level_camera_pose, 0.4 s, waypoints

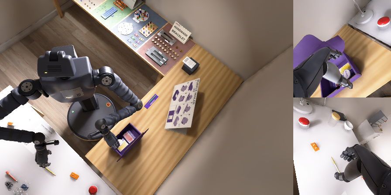R -511 1483 88, 1 100 0, -2 0 -100, 52, tips 14 13 125, 21 80 125, 3 80 125, -13 81 121, -28 83 109. L -115 1512 201, 0 100 0, -63 0 78, 95, tips 15 8 124, 21 -102 125, 4 -102 125, -12 -102 122, -28 -102 104. Base. Camera 1683, 10 93 35, 99 -10 0
R372871272501600500498500400052t500500500i500500500m500500500r500500500l500500500 L471878300500600500437500578095t500500500i500500500m500500500r500500500l500500500 B500500500

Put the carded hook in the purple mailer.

R372870272501600500499500400052 Lm500501501l501499499 B500500632
